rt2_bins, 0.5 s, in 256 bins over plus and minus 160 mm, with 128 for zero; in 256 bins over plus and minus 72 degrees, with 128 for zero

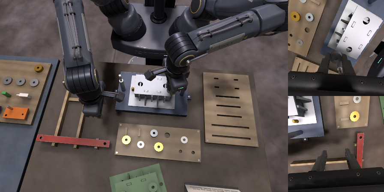R 540 -175 141, 0 0 -100, 100 1 0, 46. L 440 70 157, 0 0 -100, -93 -36 -1, 29. Base. Camera 765 11 801, -40 -5 -91, -10 100 -2

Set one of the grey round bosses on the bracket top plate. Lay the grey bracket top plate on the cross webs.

0 183 60 132 128 128 128 149 97 116 103 128 128 142 255 128 128 128
